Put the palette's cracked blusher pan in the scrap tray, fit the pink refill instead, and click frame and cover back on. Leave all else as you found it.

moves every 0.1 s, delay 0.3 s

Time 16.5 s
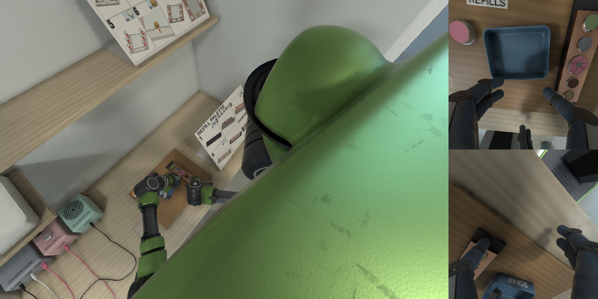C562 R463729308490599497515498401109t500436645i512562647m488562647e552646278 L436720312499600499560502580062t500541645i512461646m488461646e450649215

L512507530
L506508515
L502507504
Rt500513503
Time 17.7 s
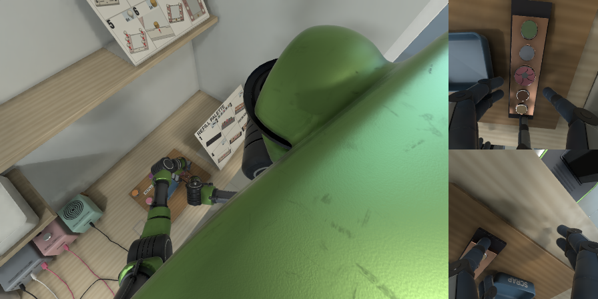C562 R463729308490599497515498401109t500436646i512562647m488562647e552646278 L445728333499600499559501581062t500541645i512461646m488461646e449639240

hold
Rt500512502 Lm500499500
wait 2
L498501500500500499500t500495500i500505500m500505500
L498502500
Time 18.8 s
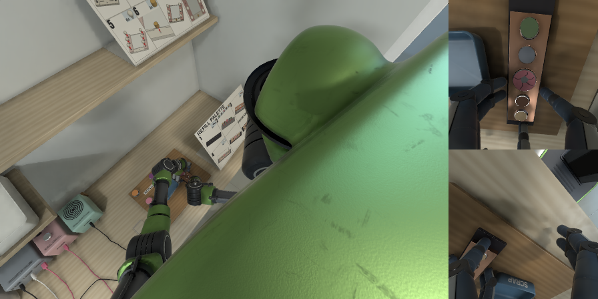C562 R463729308490599497515498401109t500436646i512562647m488562647e552646278 L444730333499600499559501581052t500535645i512466646m488467646e448638242

Li500501500m500499500
L500500499500500500500t500494499i500503500m500504500
Rt500512503 Lt500492499
L500499500500500499500t500493499
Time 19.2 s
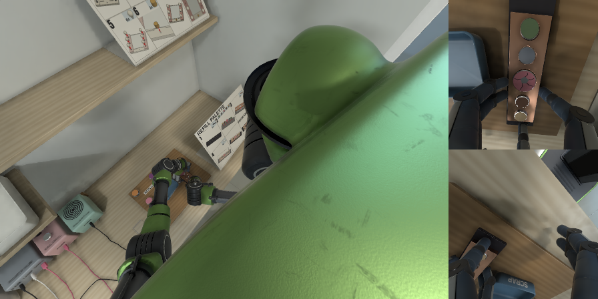C562 R463729308490599497515498401109t500436645i512562647m488562647e552646278 L444730333500600499558501581047t500533645i512469646m488469647e448638242

L500498500499500498500t500494499i500504499m500505499
L499498500t500493499i500505499m500506499
L499497500499500498500t500492499i500506499m500507499
Rt500511502 L499496499
L499494499499500499500t500491498i500507499m500508498
L500492499500500500500t500489498i500508499m500509498
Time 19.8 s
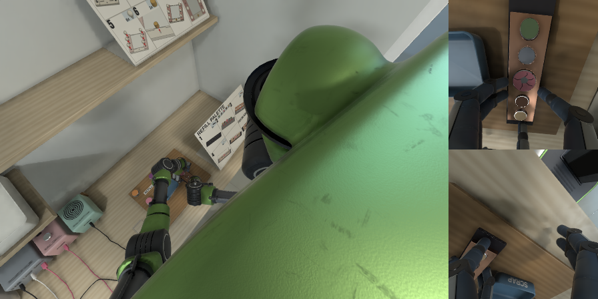C562 R463729307490599497515498401109t500436646i512562647m488562647e552646278 L444730333501600498558501581045t500531645i512469646m488469647e448637243

L500490499501500501500
L500488499t500487497i500509498m500510498
L500486500502500502500
L500490499t500486496i500511497m500512497
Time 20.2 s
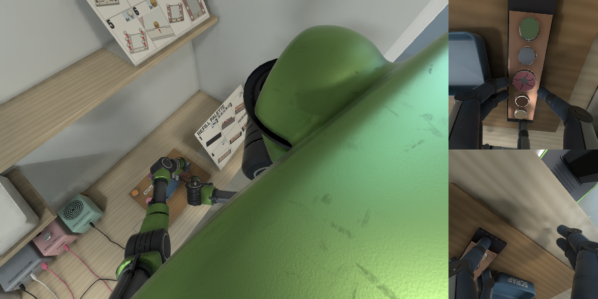C562 R463729307490599497515498401109t500437645i512562647m488562647e552646278 L444728333502600497558501581044t500531646i512470647m488470647e448638242

hold
Rt500509503 L500498499t500485496i500512497m500513497
Lt500484495i500513497
Lt500483495m500514496
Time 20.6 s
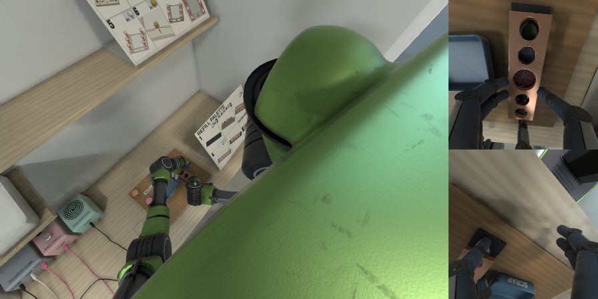C562 R463729308490599497515498401108t500437646i512562647m488562647e552646278 L444725333500600499558501581044t500531645i512470647m488470647e449639240

Rt500509502 Lt500482495i500514497m500515496
hold
Lt500481495i500516497m500517496
Rt500508502 L500500501t500480494i500516496
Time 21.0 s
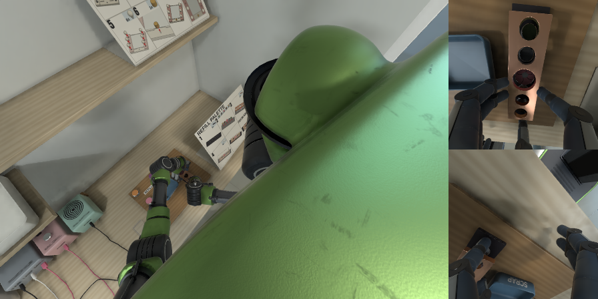C562 R463729307490599497515498401109t500437646i512562647m488562647e552646278 L444724333500600499558501581043t500530645i512470646m488470646e449640240

hold
Lt500478493i500518495m500519495
hold
Lt500477493i500519495m500520495
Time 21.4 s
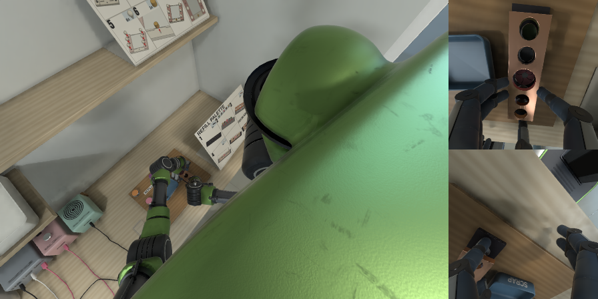C562 R463729307490599497515498401109t500437646i512562647m488562647e552646278 L444724334500600499558501581043t500530645i512470647m488470646e449639240

hold
Rt500507501 Lt500475492i500520494m500521494
R502506497t500509500i500492500m500492500 L493498497
R502500497t500512500i500489500m500489500 L482495491t500474491i500522494m500523494
R502492497t500513501i500489500m500489500 L470491481
R502482497t500514501i500489500m500489500 L460487469t500472490i500523493m500524493
R498476501497503499500t500513500i500489500m500489500 L457486456
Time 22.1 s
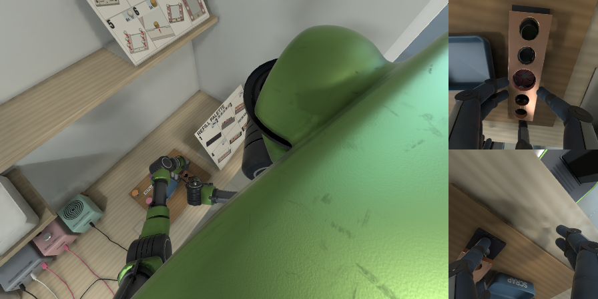C562 R464729307490599496516497401101t500438645i512556647m488556647e552646278 L442724333500600499558501581043t500530645i512470646m488470646e448640239

R493474507499509499500t500511500i500489500m500489500 L459486446t500471489i500524492m500525492
R484477517501517498500t500511500i500488500m500488500 L465488440
R476480528501524497500t500512500i500488500m500488500 L472490436t500469488i500525492m500526491
R469484537502529496500t500508500i500493500m500493500 L479492433
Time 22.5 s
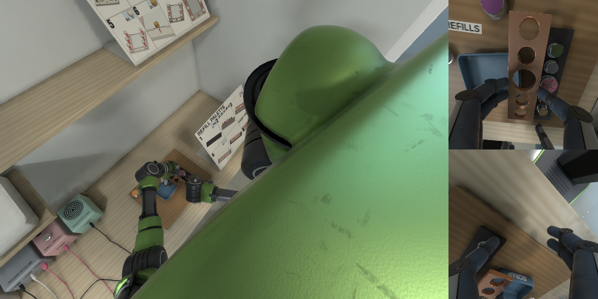C562 R464724307491599492514494401075t500453646i512545647m488545647e554646277 L431720323500600499558500581042t500530645i512470646m488470647e447643231

R466488541502532495500t500509498i500493499m500493499 L486494431t500468487i500527491m500527491
R464493543502533495500t500503500i500497500m500497500 L492496430
R464498544501533495500t500509498i500493499m500493499 L499497429
R467503541501531495500t500519495i500485497m500485497 L506498429
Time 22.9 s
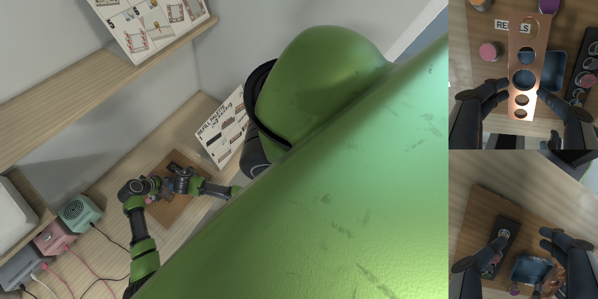C562 R455718318493600496483495402049t500466645i512533647m488533647e538650279 L421717300500600500558500581042t500530645i512470646m488470646e450650210

R472507535500526496500t500504500i500497500m500497500 L513499430
R480509525500519497500t500494502i500503501m500503501 L522500433
R489510514500511498500 L530500437
R496508506 L536501445
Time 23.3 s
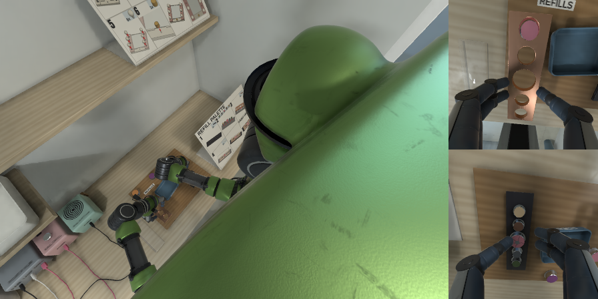C562 R444718332497600498450497414025t500480642i512522645m488522645e517651286 L422716277500600500558500581042t500530645i512470646m488470646e460651192

R500506501i500502500m500502500 L537501456
L530501470
L518501483
L508500493
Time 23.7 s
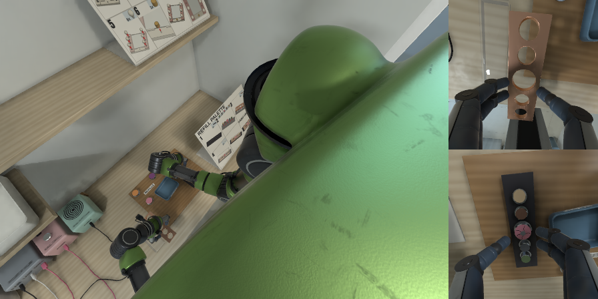C562 R441721336499600498442498419042t500470645i512529647m488529647e510650289 L431716259500600500558500581042t500530645i512470646m488470646e472648176

hold
hold
hold
hold
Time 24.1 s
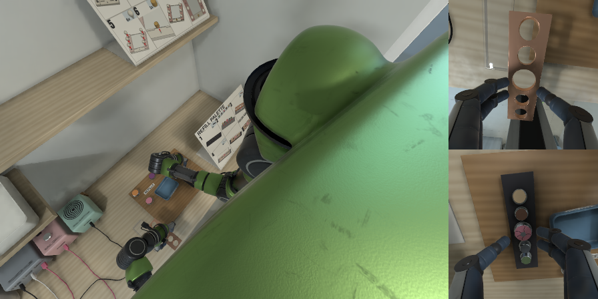C562 R441722336499600498442498419043t500470646i512529647m488529647e509650289 L436717255500600499558501581042t500530645i512470646m488470646e474646171

hold
L502500499
R501500500
hold
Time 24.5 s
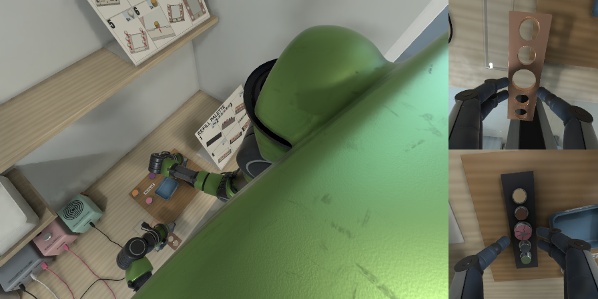C562 R441722336499600498442498419043t500470646i512529647m488529647e510650289 L436717255500600499558501581042t500530645i512470646m488470646e474646171

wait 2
R501506500
R501512500 Lm500528490
R500516500
R500516500
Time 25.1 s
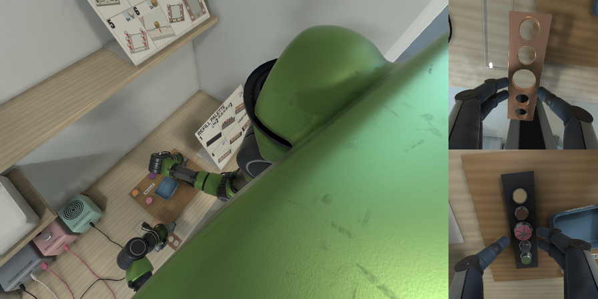C562 R441722336499600498442498419043t500470646i512529647m488529647e510650289 L436717254500600499558501581042t500530645i512470646m488470646e474646171

R500513499
R501509499
hold
hold
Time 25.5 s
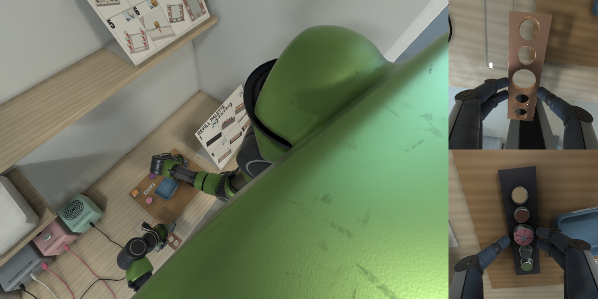C562 R441727336499600498442498419043t500470646i512529647m488529647e508649290 L436717254500600499558501581042t500530645i512470646m488470646e474646171

hold
R501501500501499500500t500504500i500496500m500496500
Rt500505500i500495500m500495500
R501501500t500505500
Rt500505500i500495500m500495500
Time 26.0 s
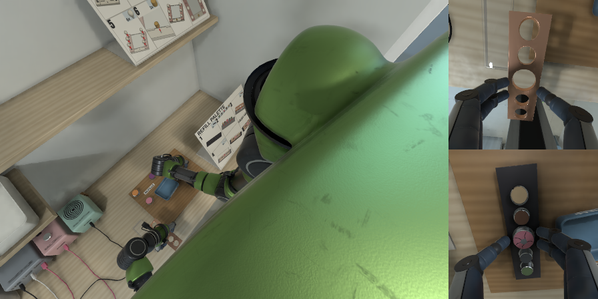C562 R441729336499600498442498419043t500470646i512529647m488529647e508649290 L436717254500600499558501581042t500530645i512470646m488470646e474646171

R501500499t500505500i500495500m500495500
Rt500505500i500495500m500495500
Rt500500499i500499500m500501500
Rt500504498i500498499m500498499
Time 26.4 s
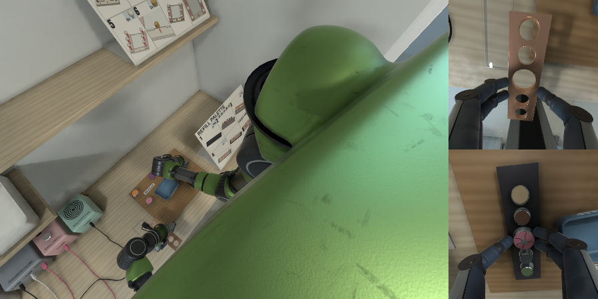C562 R441729336499600499442499418031t500475646i512524646m488524647e508649290 L436717254500600499558501581042t500530645i512470646m488470646e474646171

Rt500508497i500496498m500495498
Rt500510497i500494498m500493498
R501496500
R501491500
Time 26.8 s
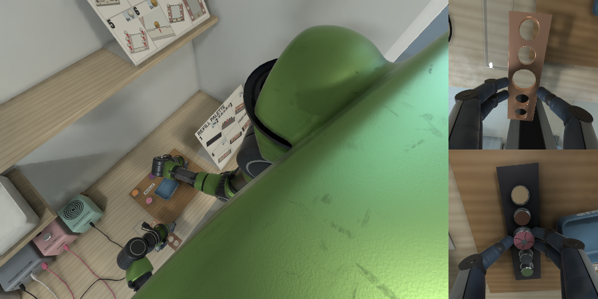C562 R441729336499600499442499418030t500475645i512522646m488523646e508649290 L436717254500600499558501581042t500530645i512470646m488470646e474646171

R501481500t500508498
R499473498
R492470490
R484473479
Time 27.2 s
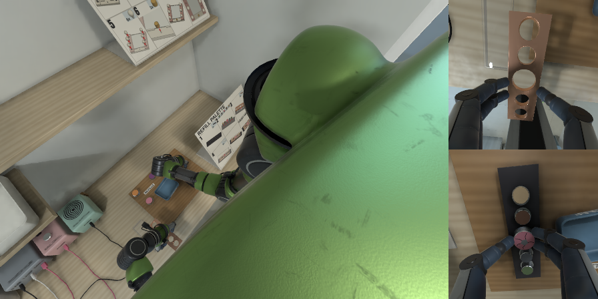C562 R442727336499600499442499418027t500477645i512522646m488522646e509649290 L436717254500600499558501581042t500530645i512470646m488470646e474646171

R476480469
R471487462
R468493459
R468499458
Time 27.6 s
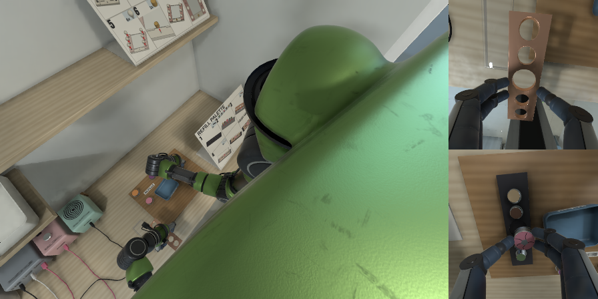C562 R437718331499600499442499418027t500478645i512522646m488522646e508649289 L436717254500600499558501581042t500530645i512470646m488470646e474646171

R471503463
R477507469499501500500
R486508480
R493509490
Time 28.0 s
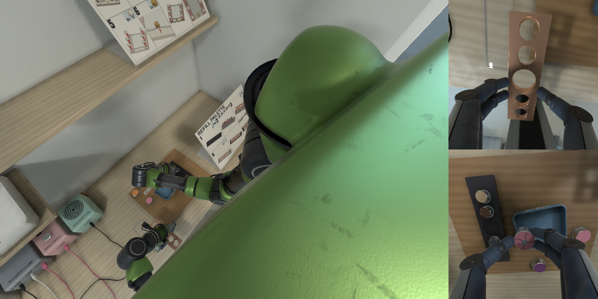C562 R428717320499600500442499418027t500478645i512522646m488522646e503648288 L436717254500600499558501581042t500530645i512470646m488470646e474646171

R499507496
R500504499
R501502500
hold
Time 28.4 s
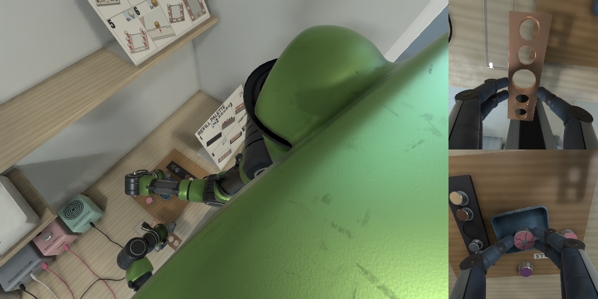C562 R423720313500600499442499419027t500478645i512522646m488522646e497647287 L436717254500600499558501581042t500530645i512470646m488470646e475646171

hold
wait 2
R501508500
R501516501
R501521501
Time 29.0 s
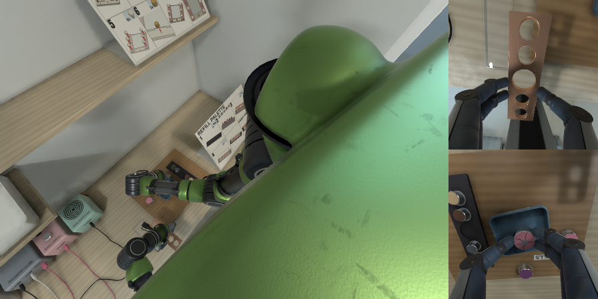C562 R423721313499600499442499419027t500478645i512522646m488522646e497647287 L436717254500600499558501581042t500530645i512470646m488470646e475646171

R501520500
R501516500
R501511499
Lt500469488i500528490
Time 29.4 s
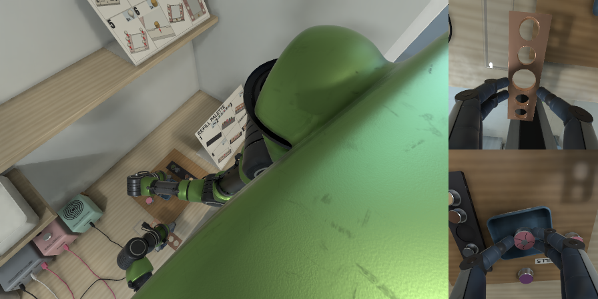C562 R423726314500600499442499419027t500478645i512522646m488522646e495646288 L436717254500600499558501581042t500530645i512470646m488470646e474646171

hold
hold
hold
R501500500
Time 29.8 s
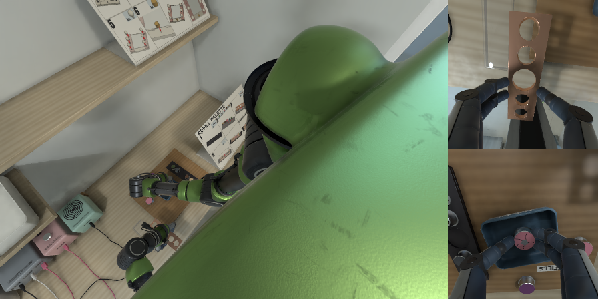C562 R423729314499600499442499419027t500478645i512522646m488522646e494646288 L436717254500600499558501581042t500530645i512470646m488470646e474646171

hold
R501501501
hold
hold
L501499500
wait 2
R501500500t500503499i500497499m500496499
Rt500499500i500499500m500499500
Rt500498500i500501500m500502500
R501497500t500498500i500503500m500503500
R501486500t500497500i500504500m500504500
R499473498500498500500t500495500i500506500m500505500
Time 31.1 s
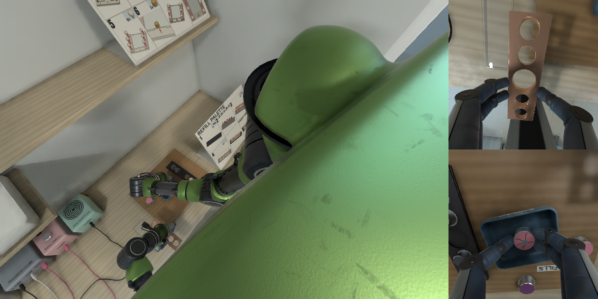C562 R423729314499600499442499419030t500476645i512522646m488523646e494646288 L436717255500600499558501581042t500530645i512470646m488470646e474646171

R491469492500492500500
R481474485500485500500t500496500
R471482478500480500500
R464489473500476500500
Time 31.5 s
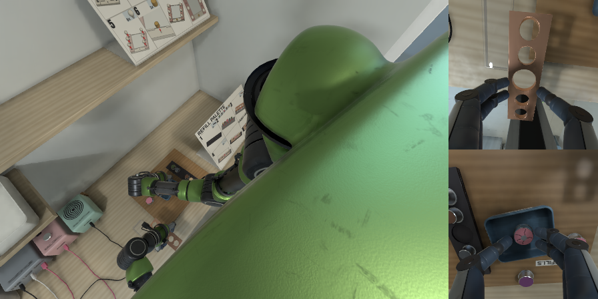C562 R422723313499600499444498417039t500472645i512528646m488528646e496646287 L436717254500600499558501581042t500530645i512470646m488470646e474646171

R460495470500474500500
R460499470500474500500
R465502473500477501500
R472505478500481501500
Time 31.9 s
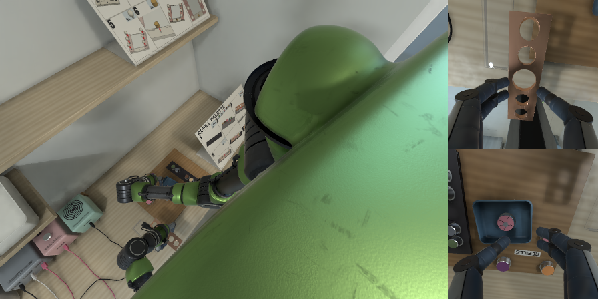C562 R411719306500600499466499406042t500469645i512529646m488529646e490644285 L436717255500600499558501581042t500530645i512470646m488470646e474646171

R483508486500487501500
R492508493
R498507498
hold
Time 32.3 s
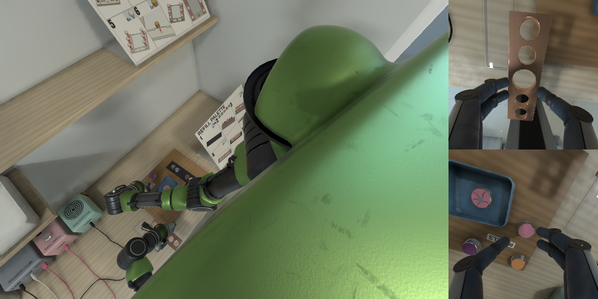C562 R402720299500600499487499401042t500469645i512529646m488529646e483641283 L436717255500600499558501581042t500530645i512470646m488470646e475646171

R501502500
hold
R501500500
hold
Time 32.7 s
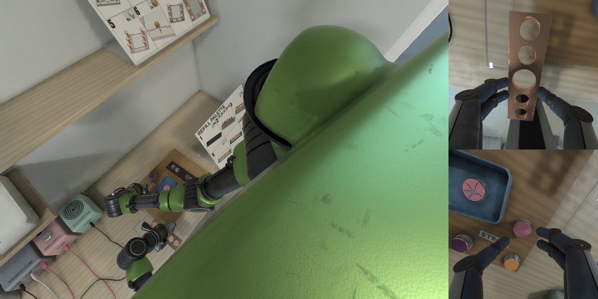C562 R400722298500600499491499400042t500469645i512529646m488529646e481640282 L436717254500600499558501581042t500530645i512470646m488470646e475646171

hold
R503507501
R505514501
R505518501
R504517501
R502513500
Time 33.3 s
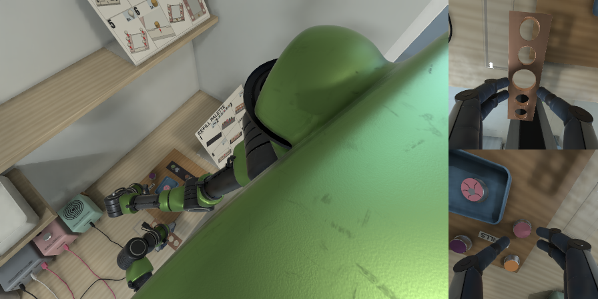C562 R401724298500600499491499400042t500469645i512529646m488529646e481640282 L436717255500600499558501581042t500530645i512470646m488470646e475646171

R501509500
hold
hold
hold
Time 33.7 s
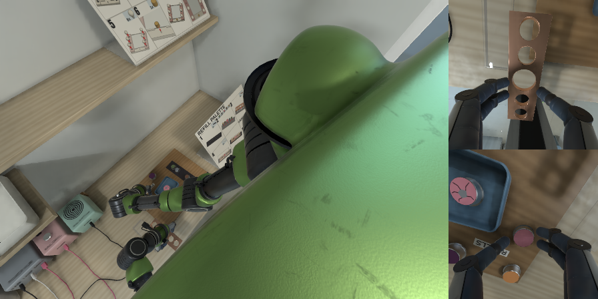C562 R401729298500600499491499400042t500469645i512529646m488529646e479639282 L436717255500600499558501581042t500530645i512470646m488470646e475646171

hold
R502500500t500503500i500496500m500496500
R503500501t500504500m500495500
Ri500496500
Rt500504500i500496500m500495500
Rt500504500i500496500m500495500
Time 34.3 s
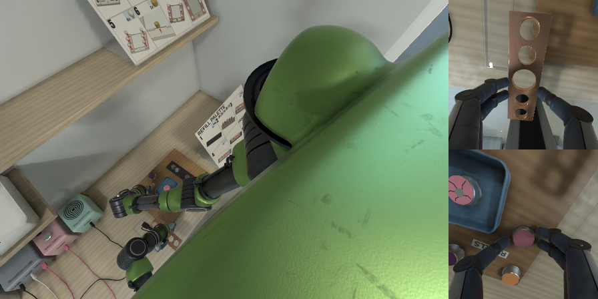C562 R401730298500600499491499400040t500471645i512527646m488527646e479639282 L436717254500600499558501581042t500530645i512470646m488470646e475646171

Ri500496500
Rt500504500i500496500m500495500
Rt500499500i500496500m500501500
Rt500501500i500499500m500498500
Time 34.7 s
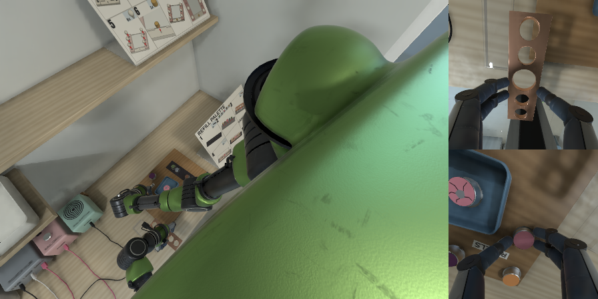C562 R402730298500600499491499400031t500475645i512523646m488523646e479639282 L436717254500600499558501581042t500530645i512470646m488470646e475646171

R501498500t500504499i500498499m500496499
R501489500t500508498i500496499m500494498
R503479502499501500500t500506499i500497499m500496499
R512475511499505500500t500506499i500496499m500495499
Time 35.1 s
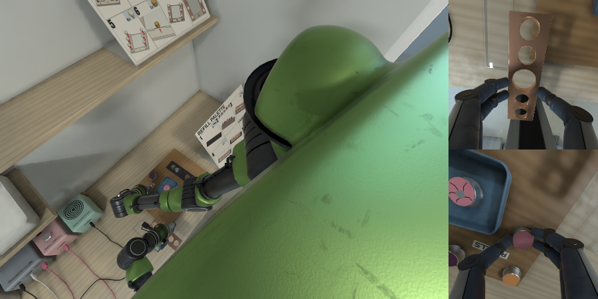C562 R402730298500600499491499400029t500475645i512521647m488521647e479639283 L436717255500600499558501581042t500530645i512470646m488470646e475646171

R524477522500509500500
R536483532500513500500t500506498i500495498m500494498
R542487539500515500500t500507498m500493498
R545491542500516500500t500508498i500494499
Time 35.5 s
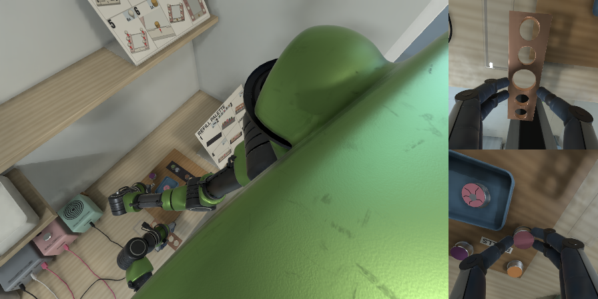C562 R405723301500600498486498401028t500476645i512521646m488521647e485642284 L436717255500600499558501581042t500530645i512470646m488470646e475646171

R546494543500517500500i500494499
R546497543501517499500
R546499543501517499500i500494498
R546502543501517499500
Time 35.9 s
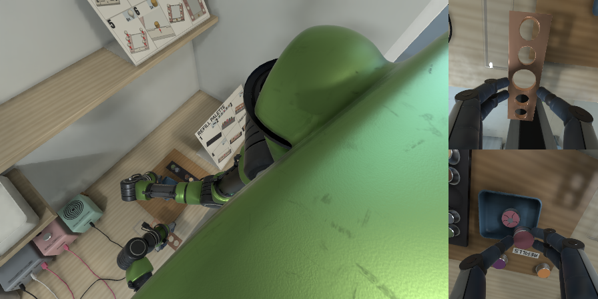C562 R418720314499600498469498405027t500477645i512521646m488521647e497647287 L436717254500600499558501581042t500530645i512470646m488470646e474646171

R545504542500517500500
R540506537500515500500 Lt500469489m500529489
R533507530501512500500
R522509519501508500500
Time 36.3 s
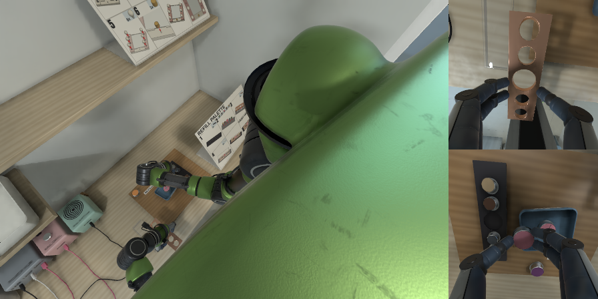C562 R433720328499600498452498413027t500477645i512521646m488521647e506649289 L436717254500600499558501581042t500530645i512470646m488470646e474646171

R511509510
R504507503
R501504500
hold
